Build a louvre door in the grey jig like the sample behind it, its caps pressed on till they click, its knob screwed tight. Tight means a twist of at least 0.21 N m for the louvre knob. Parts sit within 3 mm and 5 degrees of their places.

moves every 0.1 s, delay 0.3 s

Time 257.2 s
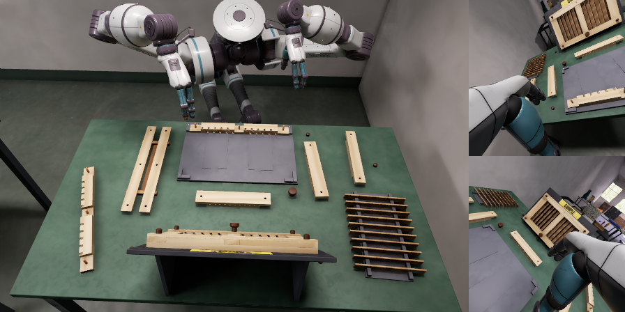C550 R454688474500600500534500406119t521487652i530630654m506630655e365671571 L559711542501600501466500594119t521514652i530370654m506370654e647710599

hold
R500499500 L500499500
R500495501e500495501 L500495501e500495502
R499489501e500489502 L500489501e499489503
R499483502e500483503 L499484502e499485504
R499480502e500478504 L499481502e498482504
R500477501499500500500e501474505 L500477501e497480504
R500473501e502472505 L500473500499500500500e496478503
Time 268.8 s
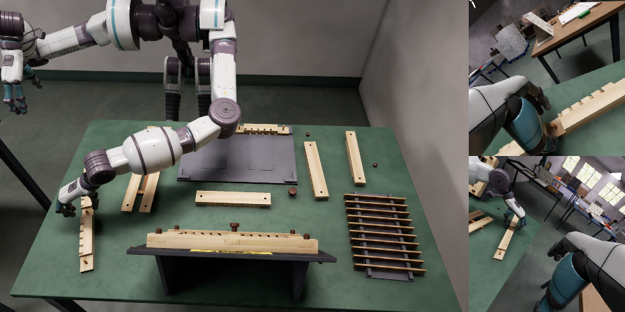C550 R311694486500600500494500400119t521486652i530630654m506630655e264711586 L365751403497600499596503526054t521479653i533405655m509405654e489701465

L500506502
L501516504
L501522504
L501522502
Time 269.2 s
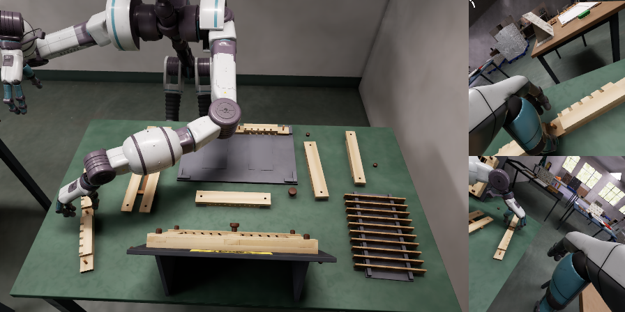C550 R311694486500600500494500400119t521486652i530630654m506630655e264711586 L365751403497600499596503526054t521479653i533405655m509405654e489701465

L500515500
hold
hold
hold
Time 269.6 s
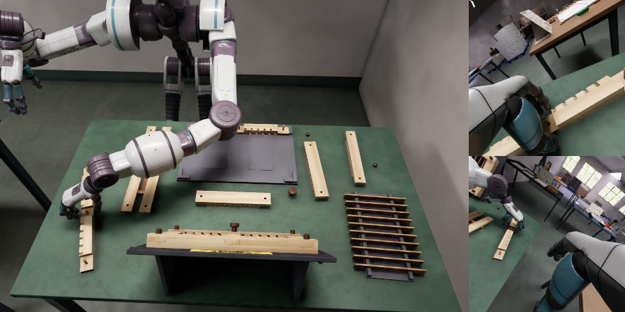C550 R311694486500600500494500400119t521486652i530630654m506630655e264711586 L365758404497600499596503526054t521479653i533405655m509405654e490705466

Li500501500
Lt500496500i500504500m500503500
Lt500495500i500505500m500504500
Li500505500m500504500
Lt500496500i500505500m500504500
Lt500496500i500505500m500504500
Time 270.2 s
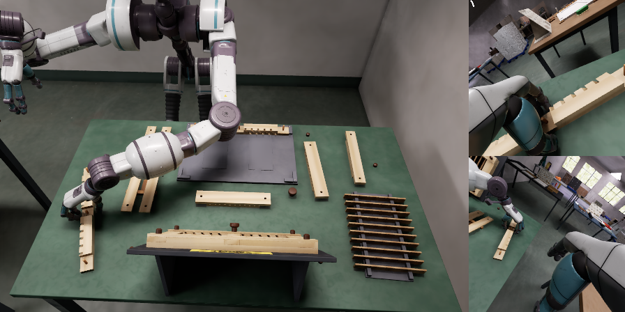C550 R311694486500600500494500400119t521486652i530630654m506630655e264711586 L365759405497600499596503526053t521479653i533406655m509406654e490706467

Li500505500m500504500
Lt500496500i501500500m500504500
Lt500496500i500499500m500504500
Lt500495500m500504501
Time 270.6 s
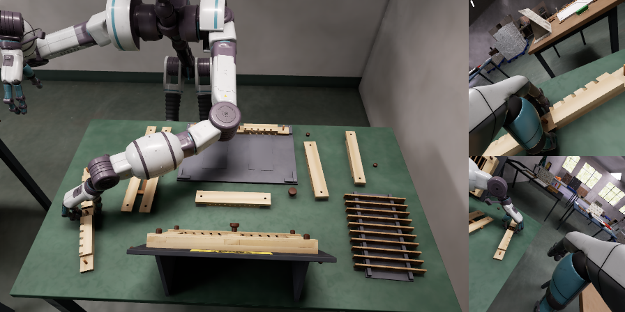C550 R311694486500600500494500400119t521486652i530630654m506630655e264711586 L365759405498600499596503526044t521475653i533412655m509411654e490706466

Lt500495500m500499500
Lt500497500i500502500m500501500
Lt501484496i499509498m500507497
Lt503471492i499515496m500515495
Lt504465488i498517495m499518493
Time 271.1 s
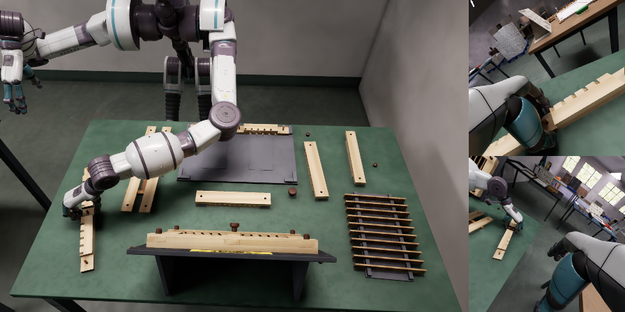C550 R311694486500600500494500400119t521486652i530630654m506630655e264711586 L365759405497600499596503526039t521472653i534413655m509414655e490706466

hold
L499499500t503465488i498518495m499518493
L499492500t503466489e501493498
L500484500
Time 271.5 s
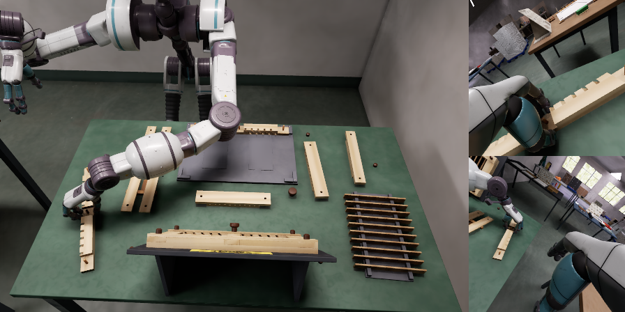C550 R311694486500600500494500400119t521486652i530630654m506630655e264711586 L365760405498600499596502526034t521470653i534416654m509415654e490706467

L501477499
L501473500
L500465500
L499461500e502479496
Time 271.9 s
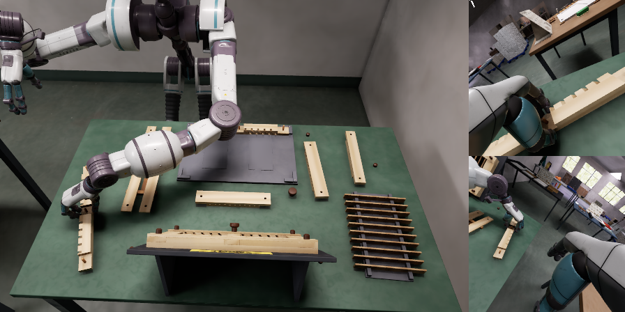C550 R311694486500600500494500400119t521486652i530630654m506630655e264711586 L365756405497600499596503526034t521470653i534416654m509415654e490704466

L500464500
L500474501
L500486500
hold
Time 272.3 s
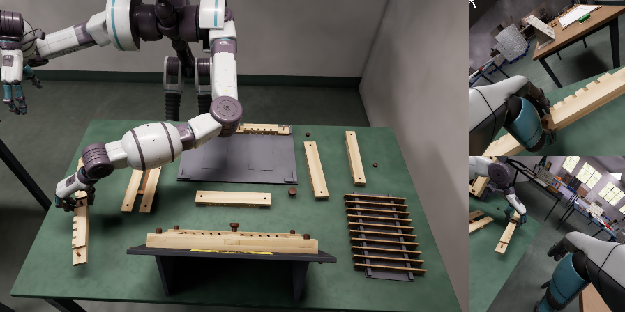C550 R311694486500600500494500400119t521486652i530630654m506630655e264711586 L365742404497600499596503526034t521470653i534416654m509415654e491698465

hold
hold
hold
L500499501e502488498
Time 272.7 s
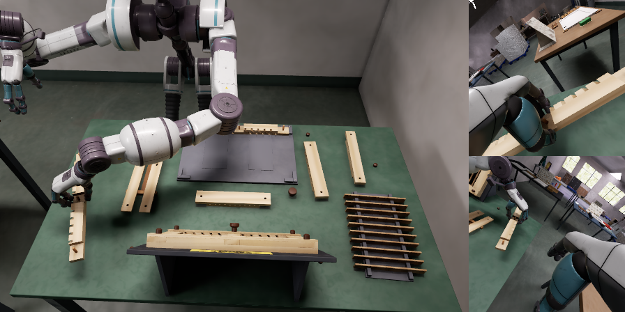C550 R311694486500600500494500400119t521486652i530630654m506630655e264711586 L365737404497600499596503526034t521470653i534416654m509415654e491694464

Le504474496
L500498500e505464496
Le503464497
Le501462498
Le500463499
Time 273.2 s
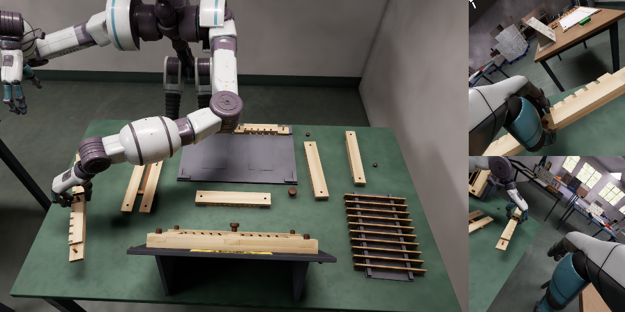C550 R311694486500600500494500400119t521486652i530630654m506630655e264711586 L365737405497600499596503526034t521470653i534416654m509415654e491690463

Le498463500
L499499501e495464501
Le493464502
Le492466503
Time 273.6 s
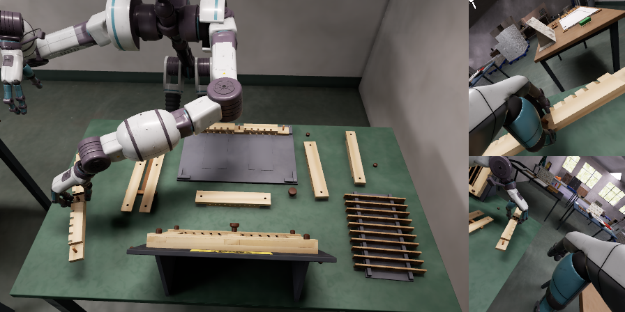C550 R311694486500600500494500400119t521486652i530630654m506630655e264711586 L365737404497600499596503526034t521470653i534416654m509415654e492675462

Le492471503
Lt504465488i498517495
hold
hold
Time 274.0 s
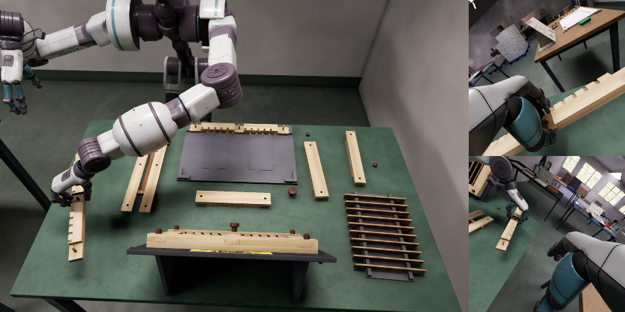C550 R311694486500600500494500400119t521486652i530630654m506630655e264711586 L365738405497600499596503526034t521470653i534416654m509415654e489661463

hold
L500499500
hold
L504499501500501500500
L512499504500503500500e511499500
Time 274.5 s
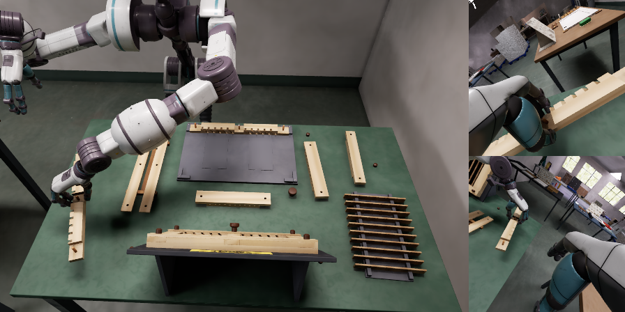C550 R311694486500600500494500400119t521486652i530630654m506630655e264711586 L365737405497600499596503526034t521470653i534416654m509415654e488657463

L523499506500505500500e523500501
L532499509500507500500e533503502
L544501513500511500500e544509503
L554499516500516500500e552515505
L562499518500520500500e557520508
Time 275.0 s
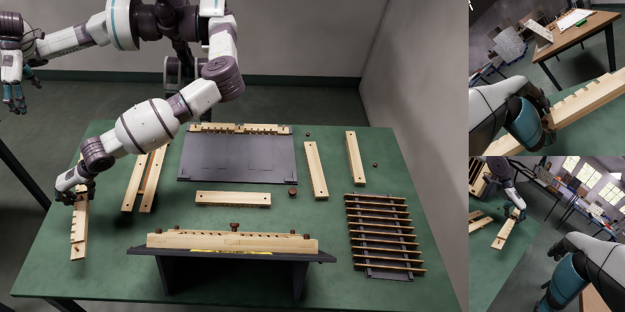C550 R311694486500600500494500400119t521486652i530630654m506630655e264711586 L369737406497600499597503523034t521470653i534416654m509415654e492656464

L564499519501523500500e553521510
L564500519501525499500e546520511
L563500519501526499500e541517512
L563500519501527499500e536515512
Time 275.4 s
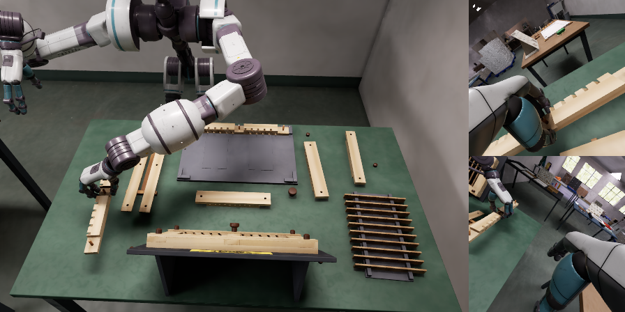C550 R311694486500600500494500400119t521486652i530630654m506630655e264711586 L389737412497600499600503503034t521470653i534416654m509415654e513661466

L563501520502529499500e530512511
L563500519501530499500e528508512
L563500519501530498500e524506511
L563499519501530498500e524504512
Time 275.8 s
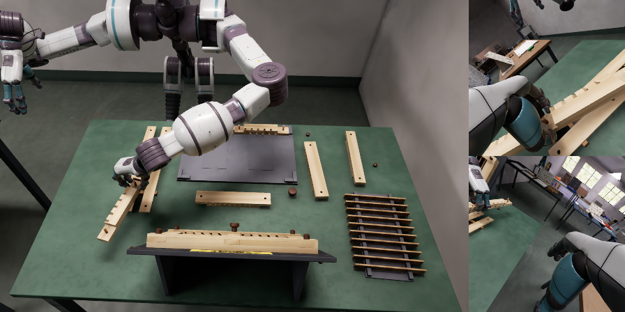C550 R311694486500600500494500400119t521486652i530630654m506630655e264711586 L414737421497600499595503468034t521470653i534416654m509415654e531668472

L562500520502530498500e522501512
L563500520501530498500e523500513
L563499519501529498500e524497515
L563500520501528498500e523497515
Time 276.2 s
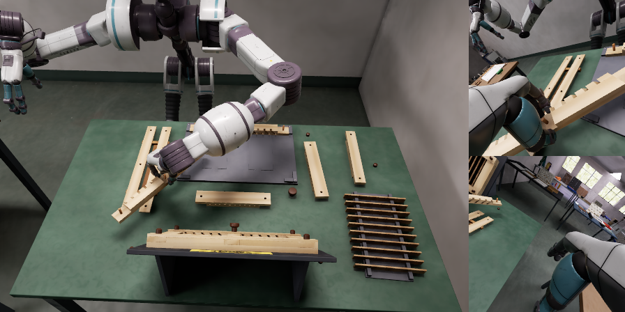C550 R311694486500600500494500400119t521486652i530630654m506630655e264711586 L440737429497600500574502433034t521470653i534416654m509415654e543671477

L563499519501527498500e524495517
L563499519501525498500e527497520
L563500520501523498500e528497522
L560503519501521498500e529500524
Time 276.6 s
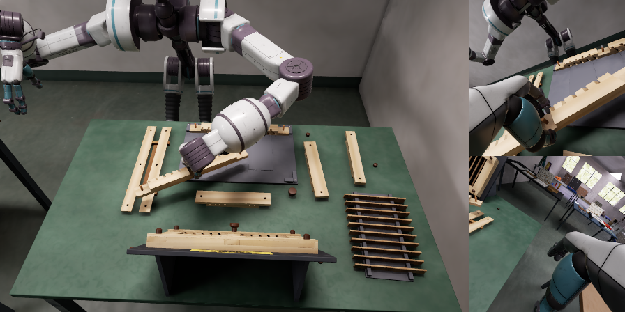C550 R311694486500600500494500400119t521486652i530630654m506630655e264711586 L465738437498600501542502409034t521470653i534416654m509415654e554671484

L556507517500518498500e527500524
L544516513501513498500e520506518
L527522507501509498500e510506510
L512528504501506499500e502510502
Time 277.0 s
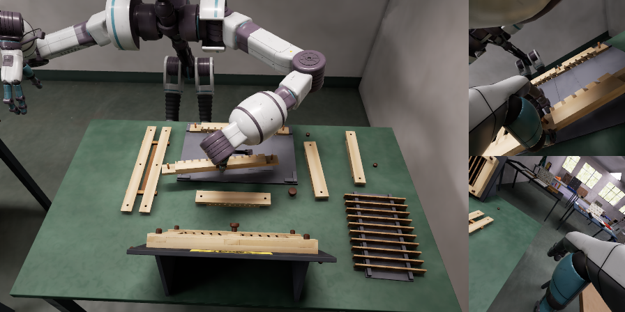C550 R311693486500600500494500400119t521486652i530630654m506630655e264711586 L490738445498600502510502401034t521470653i534416654m509415654e566670494

L504527501500503499500e499509499
L501521501e498508498
L500508500t505465489m498519493
hold
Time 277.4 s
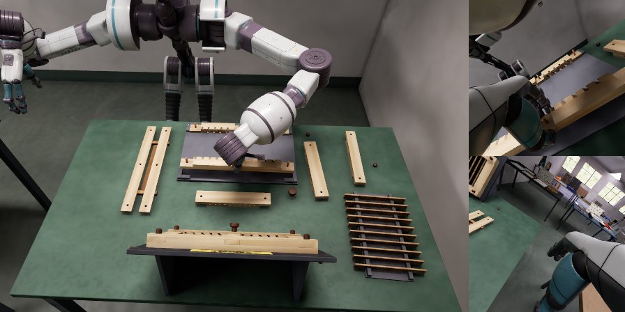C550 R311693486500600500494500400119t521486652i530630654m506630655e264710586 L502746449499600503496503400034t521470653i534416654m509415654e571673499

R500501501
hold
L500500500
L500502501500501499500
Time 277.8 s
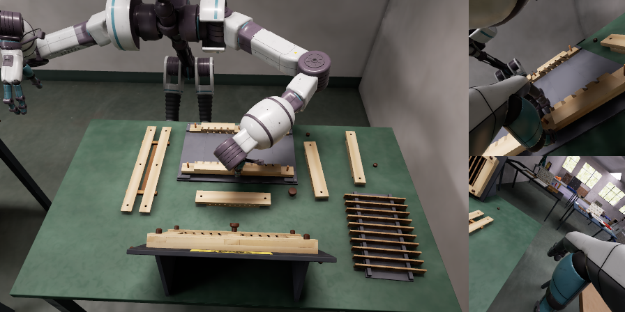C550 R311694486500600500494500400119t521486652i530630654m506630655e264711586 L503751450500600503495503400034t522470653i534416654m508416654e571675499

L500504503500502499500
L500504503500503499500
L500504502
L499504500500500499500
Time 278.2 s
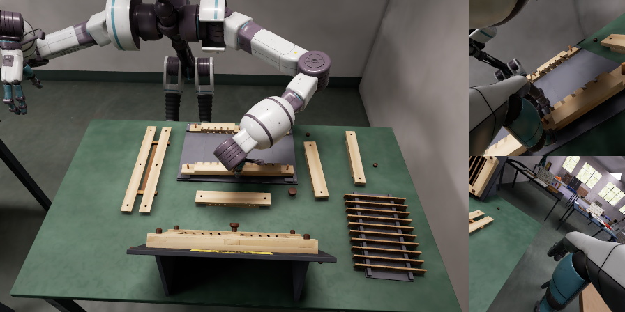C550 R311694486500600500494500400119t521486652i530630654m506630655e264711586 L503752450501600503495503400034t523470653i534416654m508417654e570675499

L497503500t502464488i498517496m500517493
L497501500500500500500
L498501500500500501500
L500502499
